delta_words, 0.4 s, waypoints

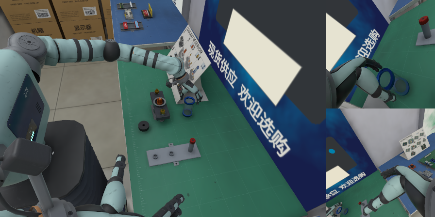R -13 272 108, 27 48 83, 82 33 -46, 81, tips 13 -10 103, 18 89 104, 3 90 105. L 154 691 692, 1 100 0, -95 1 32, 71, tips 12 3 104, 20 -81 105, 5 -81 105. Base. Camera 801, 2 74 67, 100 -3 0

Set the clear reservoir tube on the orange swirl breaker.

R right 0 L down 10 tipaway 0 close 1t500500500i500500500m501501500 B500500500
